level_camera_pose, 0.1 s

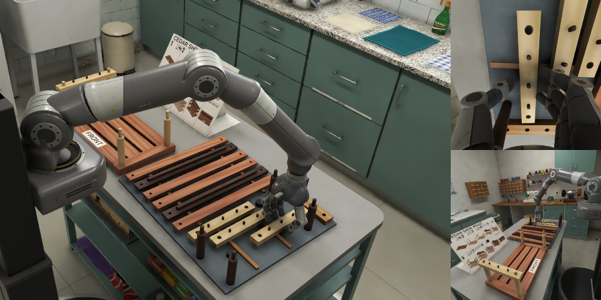R 266 1081 1114, -6 100 -2, -63 -2 78, 45, tips 0 -35 176, 30 33 178, 0 33 178, -30 34 178. Base. Camera 1131, 4 59 81, 100 -8 0
R567770529494600498437498578045t500500500i500500500m500500500r500500500 B500500500

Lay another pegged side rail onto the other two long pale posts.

R568771527494600498437498578045i500499500r500499500
